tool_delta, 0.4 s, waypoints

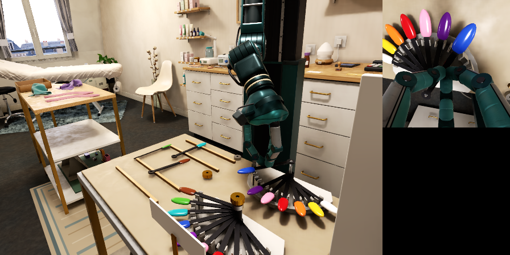R 155 280 502, 6 99 -12, -26 13 96, 0, tips 0 -9 152, 6 3 153, -7 4 152. Base. Camera 377, -2 35 93, 100 6 0

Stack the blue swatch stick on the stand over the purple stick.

R500501512t500509495i488494492m511494493 B500500500
